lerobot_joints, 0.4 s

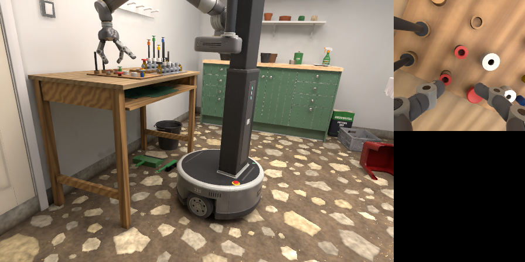R joints -65 61 -49 75 21 81 129, 572 392 933, -6 -6 -100, -76 -64 8, 46, tips 0 -35 176, 30 125 157, 0 34 178, -30 125 157. Torso joints 802. Base. Camera -606 1357 999, 48 -81 -32, -85 -52 5
{"j1.pos": -65.3, "j2.pos": 60.9, "j3.pos": -49.0, "j4.pos": 75.2, "j5.pos": 21.1, "j6.pos": 80.9, "j7.pos": 129.1, "grip.pos": 30, "thumb_x.pos": 0.0, "thumb_y.pos": -35.2, "thumb_z.pos": 176.1, "index_x.pos": 30.3, "index_y.pos": 124.9, "index_z.pos": 156.6, "middle_x.pos": 0.0, "middle_y.pos": 34.0, "middle_z.pos": 178.0, "ring_x.pos": -30.3, "ring_y.pos": 124.8, "ring_z.pos": 156.9, "t1.pos": 802.4, "forward.pos": 0.0, "left.pos": 0.0, "turn_left.pos": 0.0}

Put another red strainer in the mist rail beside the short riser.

{"j1.pos": -63.5, "j2.pos": 64.8, "j3.pos": -47.9, "j4.pos": 69.2, "j5.pos": 22.5, "j6.pos": 81.4, "j7.pos": 131.3, "grip.pos": 30, "thumb_x.pos": 0.0, "thumb_y.pos": -35.4, "thumb_z.pos": 176.1, "index_x.pos": 30.3, "index_y.pos": 125.0, "index_z.pos": 156.5, "middle_x.pos": 0.0, "middle_y.pos": 34.1, "middle_z.pos": 177.9, "ring_x.pos": -30.3, "ring_y.pos": 124.9, "ring_z.pos": 157.1, "t1.pos": 802.5, "forward.pos": 0.2, "left.pos": 0.0, "turn_left.pos": 0.0}
